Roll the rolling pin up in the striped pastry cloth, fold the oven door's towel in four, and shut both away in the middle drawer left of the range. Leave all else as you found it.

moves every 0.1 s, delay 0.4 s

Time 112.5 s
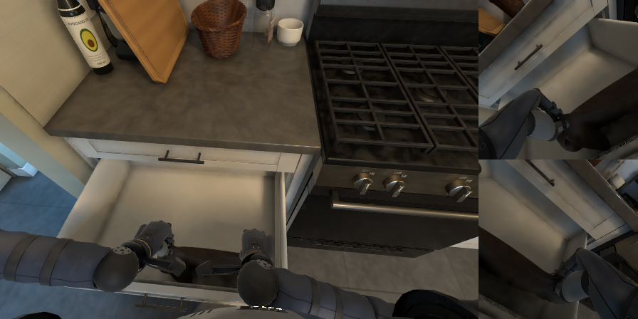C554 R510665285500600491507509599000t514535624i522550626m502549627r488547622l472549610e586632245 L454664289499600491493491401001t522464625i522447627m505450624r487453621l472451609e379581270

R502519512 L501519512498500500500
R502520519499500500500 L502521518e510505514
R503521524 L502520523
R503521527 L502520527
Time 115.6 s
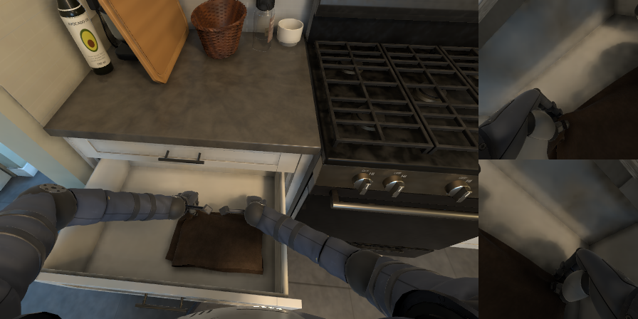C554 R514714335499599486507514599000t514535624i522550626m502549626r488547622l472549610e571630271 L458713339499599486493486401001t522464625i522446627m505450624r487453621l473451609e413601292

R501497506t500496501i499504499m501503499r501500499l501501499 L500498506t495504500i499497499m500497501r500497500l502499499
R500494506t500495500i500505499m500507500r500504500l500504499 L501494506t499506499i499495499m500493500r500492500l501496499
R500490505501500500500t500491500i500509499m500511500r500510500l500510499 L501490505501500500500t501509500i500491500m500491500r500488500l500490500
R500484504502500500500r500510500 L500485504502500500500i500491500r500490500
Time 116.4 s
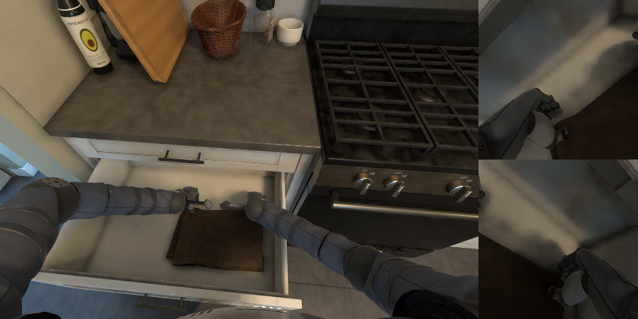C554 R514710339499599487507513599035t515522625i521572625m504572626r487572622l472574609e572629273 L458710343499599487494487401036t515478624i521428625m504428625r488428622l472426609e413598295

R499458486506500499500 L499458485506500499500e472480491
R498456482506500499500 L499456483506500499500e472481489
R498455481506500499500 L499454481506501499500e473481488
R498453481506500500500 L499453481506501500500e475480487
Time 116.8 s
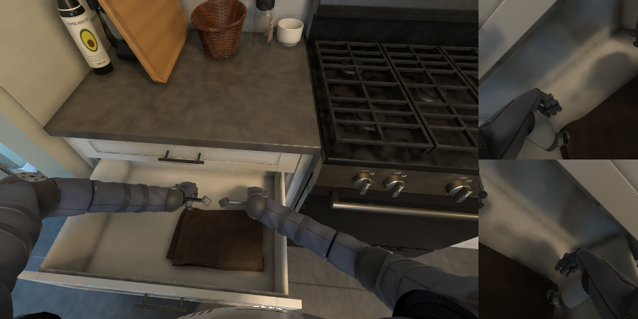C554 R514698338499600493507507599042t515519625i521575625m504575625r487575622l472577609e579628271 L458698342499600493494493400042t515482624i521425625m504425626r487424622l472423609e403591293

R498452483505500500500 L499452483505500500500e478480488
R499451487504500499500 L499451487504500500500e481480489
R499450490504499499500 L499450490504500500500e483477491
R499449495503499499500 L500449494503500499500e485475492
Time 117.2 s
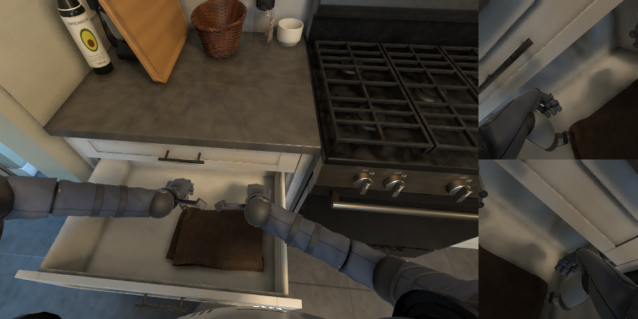C554 R514678331500600503507497600042t515519625i521575625m504575625r487575622l472578609e585628267 L458678335500600502493502400042t515482624i521425625m504425626r487424622l472423609e392582288

R500449498502500499500 L500449497502500500500e487476493
R500448501502500500500 L500448501502500500500e491474496
R500448504502500500500 L501448504502500500500
R501449507502500500500 L502449507502500500500
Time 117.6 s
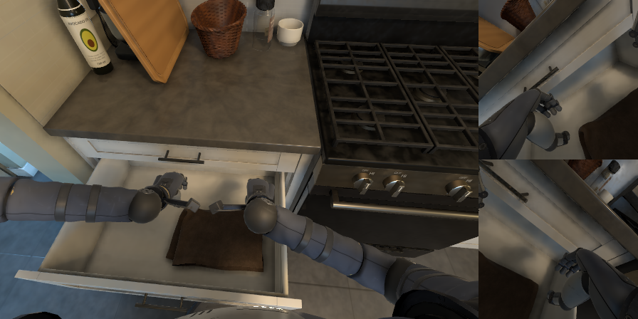C554 R513657326500600510507490599042t515519625i521575625m504575625r487575622l472578609e586627269 L457657330500600510493510401042t515482624i521425625m504425626r487424622l472423609e384573284

R502450509503500500500e485490528 L501450509503500500500
R505453513504499499500e490486529 L502453511504499500500
R508456517505498499500e495485527 L503456513505498500500
R513460521505498500500e503484523 L505460515505498499500
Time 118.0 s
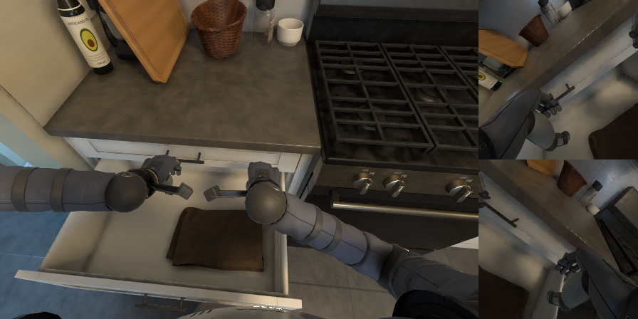C554 R514634327500599513507487599042t515519625i521576625m504575625r487575622l472578609e580625277 L457634331500599513494513401042t515482624i521425625m504425626r487424622l472423609e380562282

R518464524506497500500 L506464517506497499500
R523468528507495500500 L506468519507495500500e509485512
R526471531507494500500 L508471519507495500500
R529473532508494500500 L509473519507494500500
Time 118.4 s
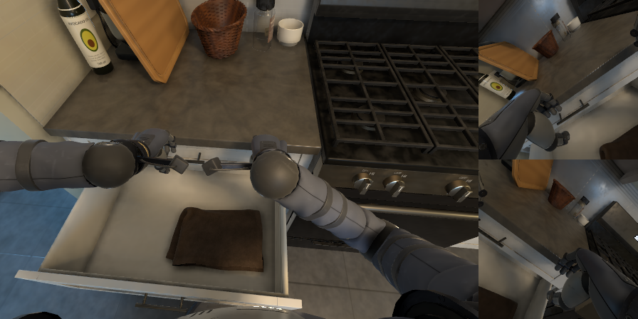C554 R516614333501598519505481598042t515519625i521576625m504575625r487575622l472578609e578619289 L458614336500598520495520402042t515482624i521425625m504425626r487424622l472423609e380553282

R529477531508495500500 L508477518507494500500
R518486519505497500500 L504486512505496500500
R506495506 L501495504
hold
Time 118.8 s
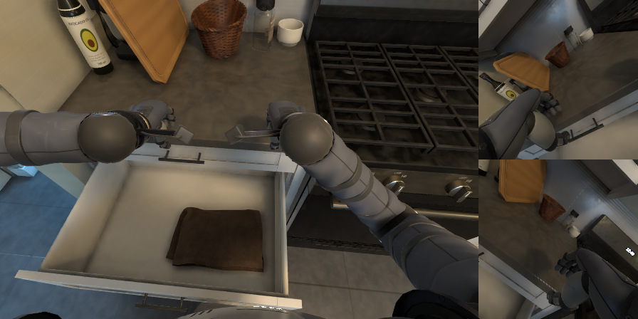C554 R526600346499596529498471596042t515519625i521576625m504575625r487575622l472578609e588612293 L461600344499596529502529404042t515482624i521425625m504425626r487424622l472423609e385548288

hold
hold
hold
R501501500 L501500500
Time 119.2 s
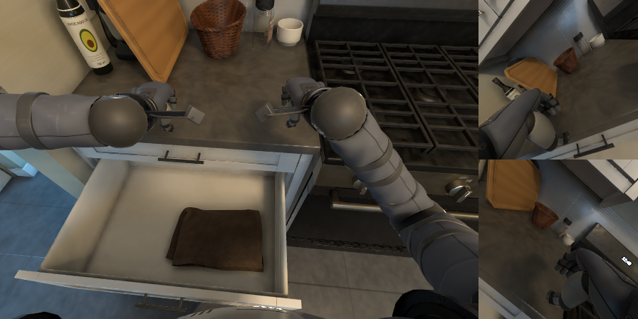C554 R532595353497594534494466594042t515519625i521576625m504575625r487576622l472578609e593610292 L463595349497594534507534406042t515482624i521425625m504425626r487424622l472423609e387547290

L501500500
hold
hold
hold
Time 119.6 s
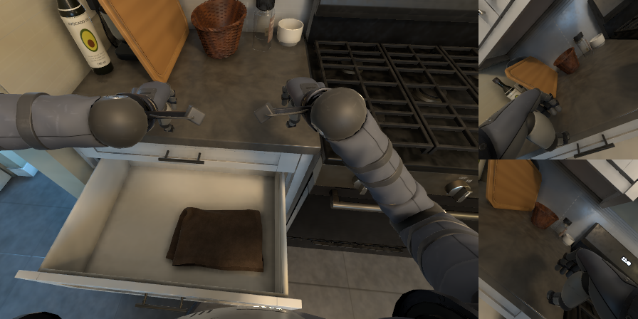C554 R532595353498594534494465594042t515519625i521576625m504575625r487576622l472578609e593610292 L463595349497594534507534406042t515482624i521425625m504425626r487424622l472423609e387548290

B499500505
B498500515
B496500528
R498500499 B495500539
R498500499500499500500 L498500499 B493500548
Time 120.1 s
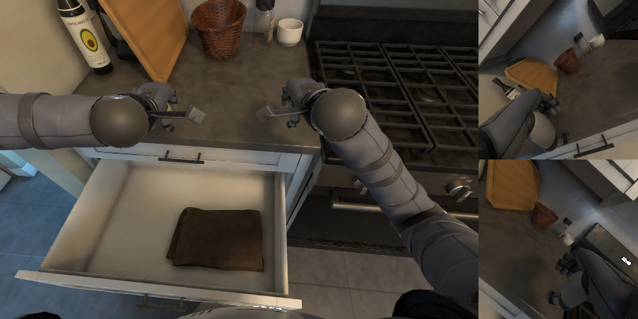C554 R532595353498594534494465594042t515519625i521576625m504575625r487576622l472578609e593610292 L463595349497594534507534406042t515482624i521425625m504425626r487424622l472423609e387548290

B492500556
B491499563
R499499500 B490499570
L499500499 B489499574
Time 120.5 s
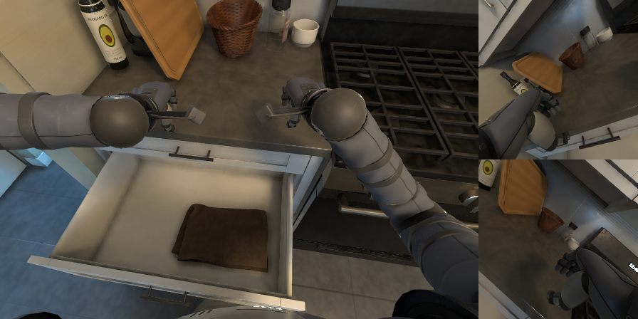C554 R532595353497594534494465594042t515519625i521576625m504575625r487576622l472578609e591611293 L463595349497594534507534406042t515482624i521425625m504425626r487424622l472423609e386548288

B488499577
B488499578
B489499579
B489499577
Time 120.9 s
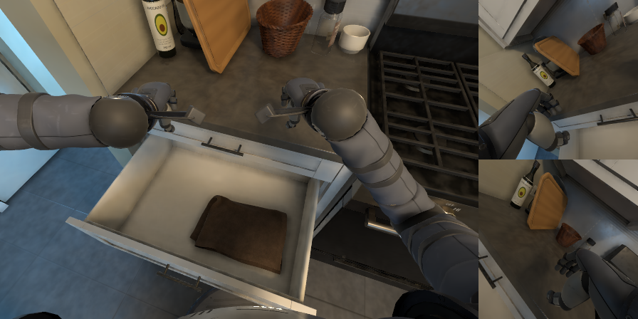C554 R532595353497594534493466594042t515519625i521576625m504575625r487576622l472578609e591610294 L463595349497594534507534406042t515482624i521425625m504425626r487424622l472423609e385548286

B489499574
B490499569
B491499563
B492499555
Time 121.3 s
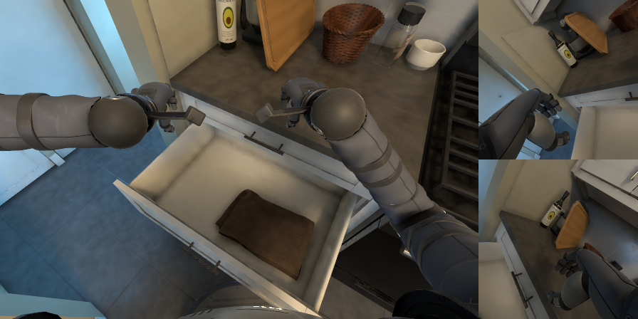C554 R532595353497594534493466594042t515519625i521576625m504575625r487576622l472578609e591610294 L463595349497594534507534406042t515482624i521425625m504425626r487424622l472423609e385548286

B493499546
R502500500 B495500537
L501500501 B497500527
L502500501 B498500516
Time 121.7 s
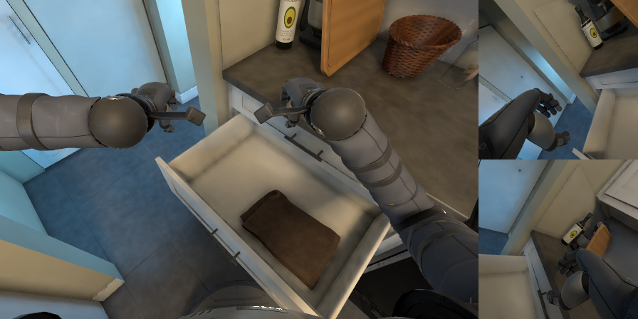C554 R532595353497594534493466594042t515519625i521576625m504575625r487576622l472578609e592610294 L463595348498594534507534406042t515482624i521425625m504425626r487424622l472423609e386548288

R502501500
B496500500
R501500500 B491500499
B485500500
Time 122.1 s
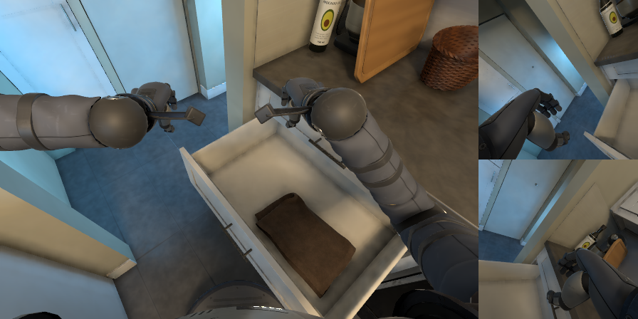C554 R532595353497594534493465594042t515519625i521576625m504575625r487576622l472578609e593610293 L463595349498594534507534406042t515482624i521425625m504425626r487424622l472423609e387548290

B479500500
B473500499
B468500499
L501499499 B463500499
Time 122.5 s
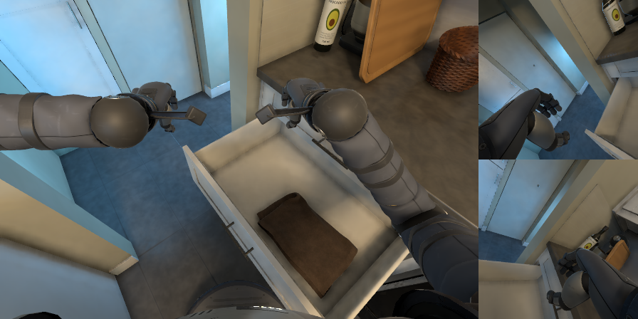C555 R532596353497594534494466594042t515519625i521576625m504575625r487576622l472578609e593610290 L463595348497594534507534406042t515482624i521425625m504425626r487424622l472423609e387548289

B458500499
B453500500
B449500500
B445500500
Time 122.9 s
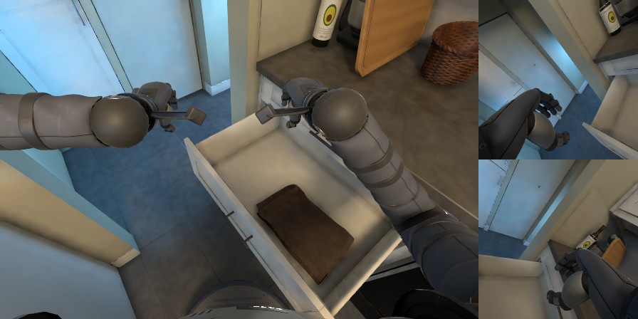C554 R532595353497594534493466594042t515519625i521576625m504575625r487576622l472578609e593610289 L463595349497594534507534406042t515482624i521425625m504425626r487424622l472423609e387548288

B441500500
B437500500
B434500500
B432500500
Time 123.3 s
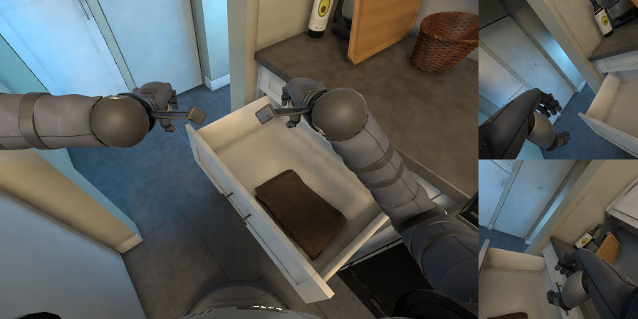C554 R532595353497594534493466594042t515519625i521576625m504575625r487576622l472578609e594610289 L463595349497594534507534406042t515482624i521425625m504425626r487424622l472423609e387548287

B430500500
B428500500
B427500501
B426500501
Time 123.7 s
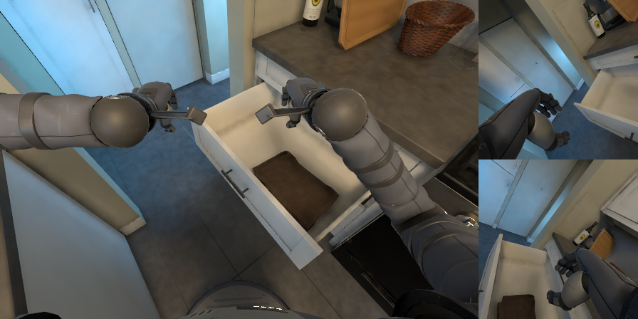C554 R532595353497594534493466594042t515519625i521576625m504575625r487576622l472578609e594610288 L463595349497594534507534406042t515482624i521425625m504425626r487424622l472423609e387548287

B426500500
B426500500
B427500500
B428500500
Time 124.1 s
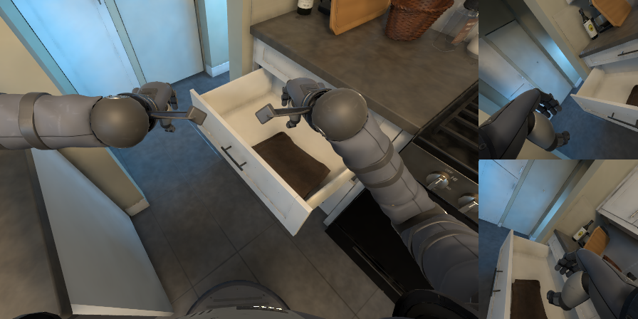C554 R532595353497594534493466594042t515519625i521576625m504575625r487576622l472578609e593611288 L463595349497594534507534406042t515482624i521425625m504425626r487424622l472423609e387548286

B429500500
B431500501
B433500501
B436500500
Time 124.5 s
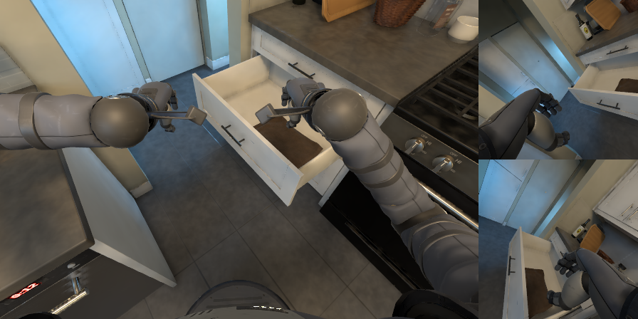C554 R532595353497594534493465594042t515519625i521576625m504575625r487576622l472578609e594611288 L463595349497594534507534406042t515482624i521425625m504425626r487424622l472423609e387548287

B440500500
B444500500
B447500500
B451500500
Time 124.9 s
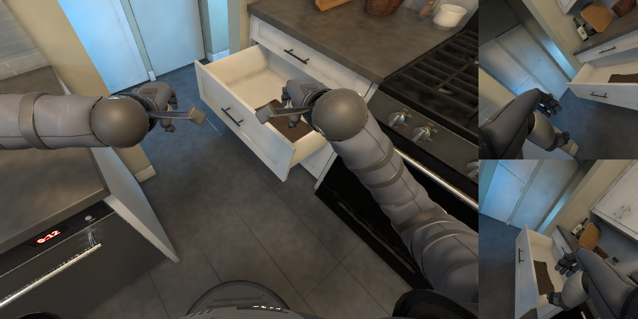C554 R532595353497594534493465594042t515519625i521576625m504575625r487576622l472578609e594611289 L463595349497594534507534406042t515482624i521425625m504425626r487424622l472423609e387548288

B456500500
B461500500
B466500500
B471500500
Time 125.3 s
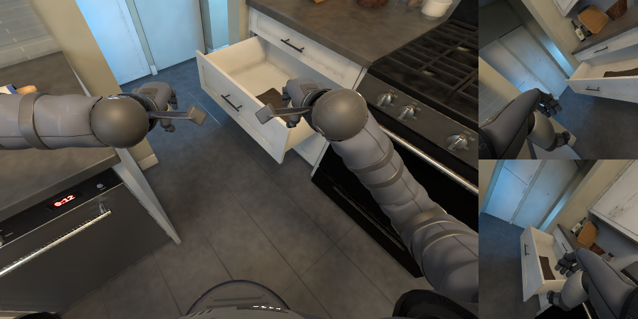C554 R532595353497594534493465594042t515519625i521576625m504575625r487576622l472578609e593611290 L463595349497594534507534406042t515482624i521425625m504425626r487424622l472423609e387548288

B477500500
B483500500
B488500501
hold
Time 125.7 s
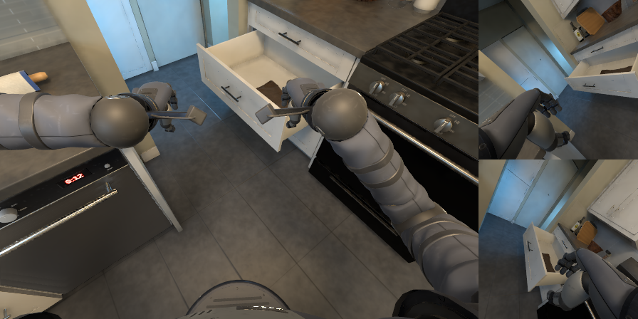C554 R532595353497594535494465594042t515519625i521576625m504575625r487576622l472578609e593611291 L463595349497594534507535406042t515482624i521425625m504425626r487424622l472423609e387548290

B501500503
B509500511
B517500522
B526500534
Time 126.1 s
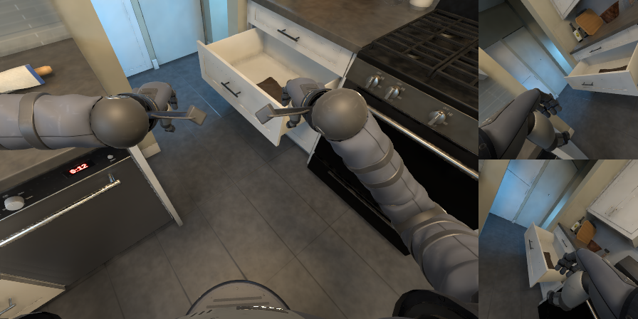C554 R532595353497594535494465594042t515519625i521576625m504575625r487576622l472578609e593611292 L463595349497594534507535406042t515482624i521425625m504425626r487424622l472423609e387548291

R498501502 L498501502 B534501544
R498501502 B541502554
L498501501 B548502561
R498500501 B553503566
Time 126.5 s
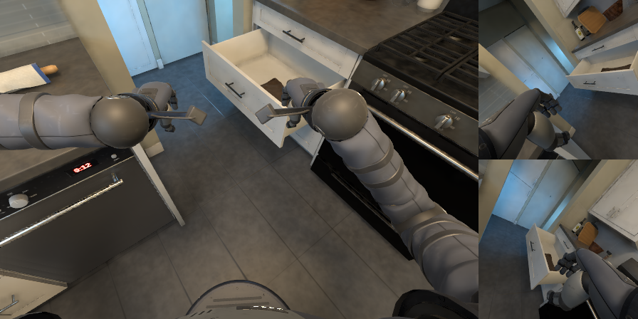C554 R532595353497594535494465594042t515519625i521576625m504575625r487576622l472578609e592611296 L463595349497594535507535406042t515482624i521425625m504425626r487424622l472423609e386548291

B557504573
B561504577
R498500500 L498500500 B563505578
L498500500 B564505580
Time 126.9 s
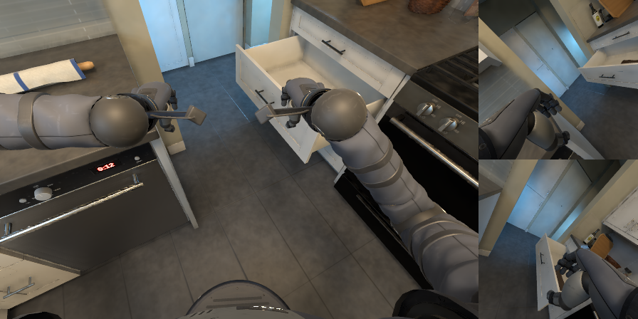C554 R532595353497594535494465594042t515519625i521576625m504575625r487575622l472578609e591611298 L463595349497594534507535406042t515482624i521425625m504425626r487424622l472423609e385548290

B563505579
B561505575
B558504573
B555504567
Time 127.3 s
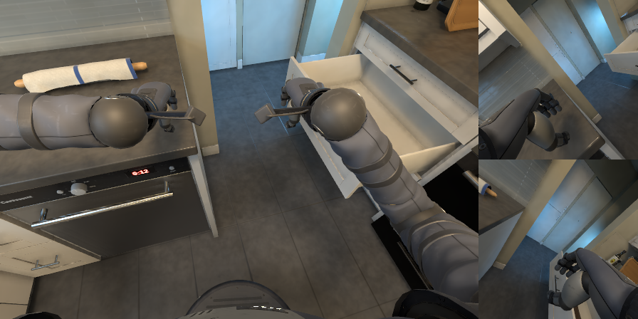C554 R532595353497594534494466594042t515519625i521576625m504575625r487576622l472578609e590611298 L462595348497594534507534406042t515482624i521425625m504425626r487424622l472423609e384548290

B550503561
B544503554
B537502545
L501499498 B529502535
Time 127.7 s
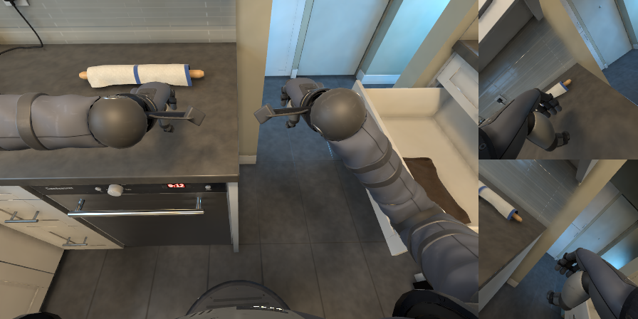C554 R532595353497594534493466594042t515519625i521576625m504575625r487576622l472578609e591610297 L462595348497594534507534406042t515482624i521425625m504425626r487424622l472423609e385548290

R501499498 B521501525
R502499498 L502499498 B512501515
R503499498
hold
